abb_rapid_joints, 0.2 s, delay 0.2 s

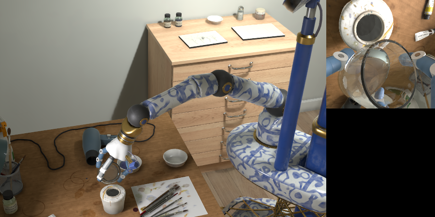R joints -68 55 6 47 -15 52 30, 333 683 119, 26 39 -88, 63 63 46, 76, tips 0 -50 146, 33 20 145, -41 25 146. Torso joints 406. Camera -605 1496 1180, 54 -64 -54, -76 -65 2
MoveAbsJ [-67.9,54.9,6.2,46.7,-14.6,52.1,30.4], vmax, fine, tool0;
g_MoveTo 75.6;
Set_thumb [0.0,-50.4,146.1];
Set_index [33.1,20.0,145.2];
Set_middle [-41.1,25.2,146.0];
Set_torso [405.9];

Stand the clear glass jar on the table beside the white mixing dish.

MoveAbsJ [-64.6,49.9,8.3,56.0,-12.6,47.5,28.5], vmax, fine, tool0;
g_MoveTo 60.7;
Set_thumb [0.0,-15.7,137.1];
Set_index [0.5,-0.2,129.4];
Set_middle [-3.4,2.1,131.0];
